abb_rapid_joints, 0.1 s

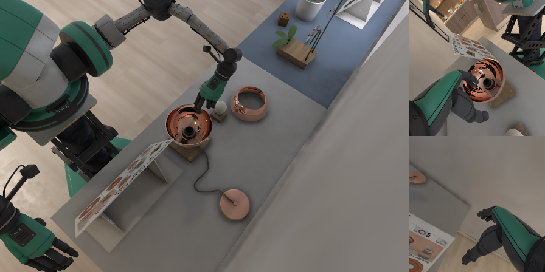R joints 118 66 -77 109 -97 89 -138, 500 -264 375, 1 1 -100, 100 0 1, 96, tips 15 -12 123, 21 106 124, 4 106 125, -13 107 122, -28 104 102. L joints -30 118 26 79 -28 82 84, 468 383 226, 1 -1 -100, 4 100 -1, 73, tips 15 -3 124, 24 -90 125, 7 -90 126, -10 -40 66, -21 -39 59. Torso joints 241. Base. Camera 790 -115 1100, -24 39 -89, 78 63 6
T_ROB_R: MoveAbsJ [117.7,66.1,-77.3,108.6,-97.1,89.2,-138.1], vmax, fine, tool0;
T_ROB_R: g_MoveTo 96.0;
T_ROB_R: Set_thumb [15.0,-12.0,123.1];
T_ROB_R: Set_index [21.1,105.6,124.2];
T_ROB_R: Set_middle [4.0,106.3,125.3];
T_ROB_R: Set_ring [-12.5,106.7,121.6];
T_ROB_R: Set_little [-28.1,104.4,102.2];
T_ROB_L: MoveAbsJ [-30.1,118.0,26.3,79.0,-27.5,82.3,83.9], vmax, fine, tool0;
T_ROB_L: g_MoveTo 72.6;
T_ROB_L: Set_thumb [15.2,-2.9,124.2];
T_ROB_L: Set_index [23.6,-90.4,125.3];
T_ROB_L: Set_middle [6.5,-90.5,125.6];
T_ROB_L: Set_ring [-9.7,-40.0,65.7];
T_ROB_L: Set_little [-21.4,-39.5,59.3];
Set_torso [241.0];
Set_base [0.0,0.0,0.0];

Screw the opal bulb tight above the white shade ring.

T_ROB_R: Set_thumb [14.9,-12.0,123.1];
T_ROB_L: MoveAbsJ [-24.5,112.6,20.6,76.4,-30.4,77.0,93.1], vmax, fine, tool0;
T_ROB_L: g_MoveTo 72.9;
T_ROB_L: Set_thumb [15.6,-2.2,124.2];
T_ROB_L: Set_index [23.5,-90.6,125.2];
T_ROB_L: Set_middle [6.5,-90.7,125.6];
T_ROB_L: Set_ring [-9.8,-39.8,66.2];
T_ROB_L: Set_little [-21.2,-39.5,59.5];
